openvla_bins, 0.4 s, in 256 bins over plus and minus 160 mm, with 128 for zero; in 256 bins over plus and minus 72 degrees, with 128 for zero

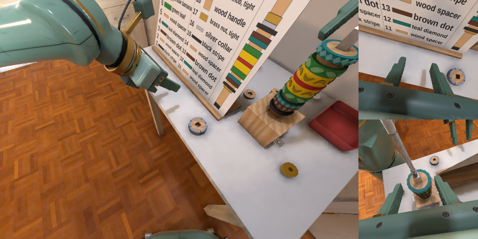R 239 -106 185, -63 64 43, -44 -76 48, 62. L -27 -101 353, 53 9 84, 58 69 -43, 48. Base. Camera 1029, 0 -53 -85

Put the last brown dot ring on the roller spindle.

159 155 169 132 147 139 145 128 128 128 128 128 128 112 128 128 128
